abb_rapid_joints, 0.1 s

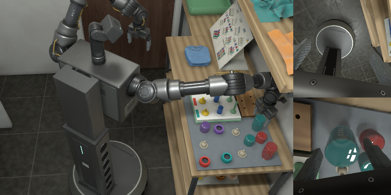R joints -49 119 8 58 -60 39 -65, 414 -757 100, 0 0 -100, -52 -85 1, 76. L joints 152 -4 -123 111 -31 46 -149, 387 -9 286, 0 0 -100, 0 -100 0, 110. Torso joints 675. Base. Camera -781 -737 1458, 56 32 -76, 52 -85 2
T_ROB_R: MoveAbsJ [-48.5,119.1,7.6,58.0,-59.8,38.5,-64.7], vmax, fine, tool0;
T_ROB_R: g_MoveTo 76.3;
T_ROB_L: MoveAbsJ [152.1,-4.0,-122.8,110.5,-31.1,46.0,-148.8], vmax, fine, tool0;
T_ROB_L: g_MoveTo 110.0;
Set_torso [674.5];
Set_base [0.0,0.0,0.0];

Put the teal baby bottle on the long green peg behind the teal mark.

T_ROB_R: MoveAbsJ [-50.1,118.3,8.5,58.7,-58.1,37.4,-63.6], vmax, fine, tool0;
T_ROB_L: MoveAbsJ [152.1,-3.9,-122.8,110.7,-31.1,45.9,-148.8], vmax, fine, tool0;
